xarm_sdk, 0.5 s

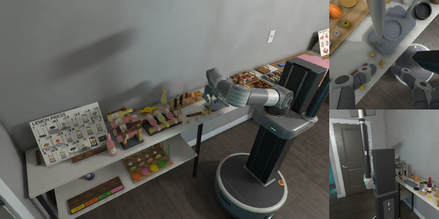R 208 -413 935, -24 -15 -96, -64 77 3, 35, tips 0 -30 176, 30 124 157, 0 28 178, -30 125 157. Base. Camera 1191 565 1906, -39 -68 -62, -86 50 -1
arm.set_servo_cartesian([208.3, -413.5, 934.6, 177.9, -16.1, -139.9])
arm.set_gripper_position(195)
arm.move_thumb(0.0, -30.1, 176.0)
arm.move_index(30.3, 124.3, 157.0)
arm.move_middle(0.0, 28.1, 178.4)
arm.move_ring(-30.3, 124.7, 156.8)
base.move(0.0, 0.0, 0.0)

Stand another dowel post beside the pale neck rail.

arm.set_servo_cartesian([211.2, -413.8, 898.3, 177.9, -16.1, -139.7])
arm.set_gripper_position(196)
arm.move_thumb(0.0, -30.2, 175.9)
arm.move_index(30.3, 124.5, 156.8)
arm.move_middle(0.0, 28.2, 178.3)
arm.move_ring(-30.3, 124.8, 156.7)
base.move(-0.1, 0.0, 0.0)
